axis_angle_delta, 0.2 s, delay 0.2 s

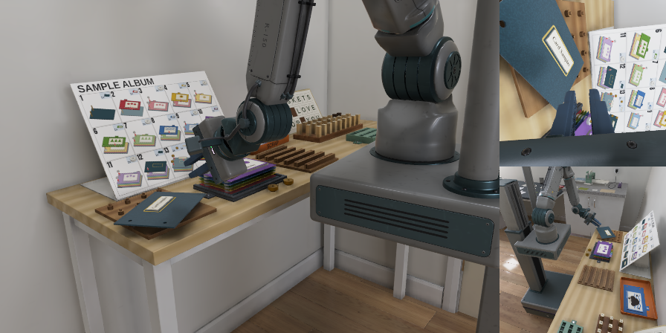R 396 276 111, 86 -9 -51, 50 -5 86, 15. Base. Camera -169 797 338, 60 -74 -29, -78 -62 -4

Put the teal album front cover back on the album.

position: -4.3 5.3 -1.1; rotation: -0.11 -0.99 0.04 27.7
base: 0.0 0.0 0.0
